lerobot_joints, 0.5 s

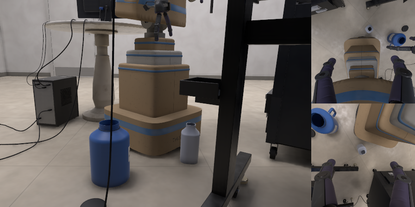R joints 92 51 -84 141 -82 -1 74, 278 -229 628, -3 20 -98, -26 94 21, 126, tips 0 -74 146, 0 74 147. L joints 146 -11 -93 97 -69 43 -66, 283 -20 823, 0 0 -100, 0 -100 0, 126, tips 0 75 146, 0 -74 147. Torso joints 231. Camera 968 -1010 547, -67 71 -22, 73 69 2
{"right_j1.pos": 92.0, "right_j2.pos": 50.7, "right_j3.pos": -84.2, "right_j4.pos": 141.3, "right_j5.pos": -82.0, "right_j6.pos": -1.3, "right_j7.pos": 74.4, "right_grip.pos": 100, "right_thumb_x.pos": 0.0, "right_thumb_y.pos": -74.4, "right_thumb_z.pos": 146.1, "right_index_x.pos": 0.0, "right_index_y.pos": 73.6, "right_index_z.pos": 146.7, "left_j1.pos": 145.7, "left_j2.pos": -10.8, "left_j3.pos": -93.4, "left_j4.pos": 96.8, "left_j5.pos": -69.3, "left_j6.pos": 43.0, "left_j7.pos": -65.6, "left_grip.pos": 100, "left_thumb_x.pos": 0.0, "left_thumb_y.pos": 74.6, "left_thumb_z.pos": 146.0, "left_index_x.pos": 0.0, "left_index_y.pos": -74.0, "left_index_z.pos": 146.6, "t1.pos": 231.0}

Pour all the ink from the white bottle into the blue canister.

{"right_j1.pos": 63.3, "right_j2.pos": 49.2, "right_j3.pos": -59.5, "right_j4.pos": 136.7, "right_j5.pos": -78.0, "right_j6.pos": -7.5, "right_j7.pos": 46.3, "right_grip.pos": 100, "right_thumb_x.pos": 0.0, "right_thumb_y.pos": -74.4, "right_thumb_z.pos": 146.1, "right_index_x.pos": 0.0, "right_index_y.pos": 73.6, "right_index_z.pos": 146.8, "left_j1.pos": 145.5, "left_j2.pos": -10.8, "left_j3.pos": -93.5, "left_j4.pos": 96.9, "left_j5.pos": -69.3, "left_j6.pos": 42.9, "left_j7.pos": -65.5, "left_grip.pos": 100, "left_thumb_x.pos": 0.0, "left_thumb_y.pos": 74.6, "left_thumb_z.pos": 146.0, "left_index_x.pos": 0.0, "left_index_y.pos": -74.0, "left_index_z.pos": 146.6, "t1.pos": 231.6}
